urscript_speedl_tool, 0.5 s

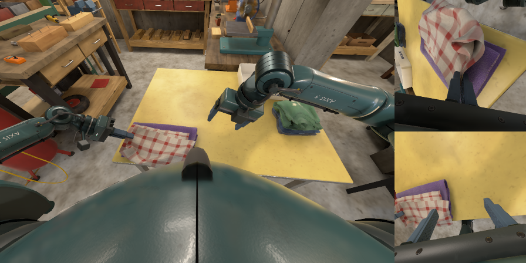R 90 342 285, -27 94 21, 94 30 -14, 90. L -275 455 302, 72 68 13, -69 72 -2, 4. Base. Head 0 54. Camera 1324, 0 81 58, 100 0 0

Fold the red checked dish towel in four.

speedl(in_tool([0.000, 0.000, 0.000, 0.00, 0.00, 0.00]), a=5) # right
rq_move(47) # right
speedl(in_tool([0.000, -0.003, 0.000, 0.00, 0.00, 0.00]), a=5) # left
rq_move(241) # left
set_base([0.000, 0.000, 0.000])
set_head([0.00, 0.00])
